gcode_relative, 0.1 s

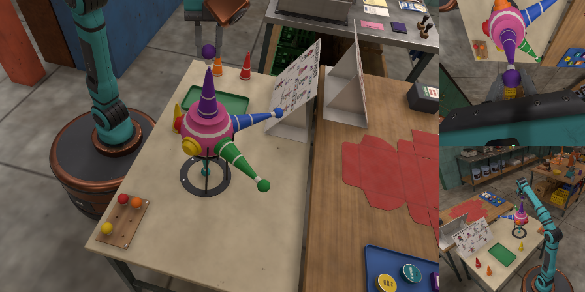R 380 -539 535, -9 -33 -94, 96 -27 1, 34. Base. Camera 179 -1126 928, 25 59 -77, 94 -33 6

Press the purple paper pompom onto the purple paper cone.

G91 G1 X-0.4 Y0.0 Z0.1 A0.0 B0.0 C0.0 S0.0
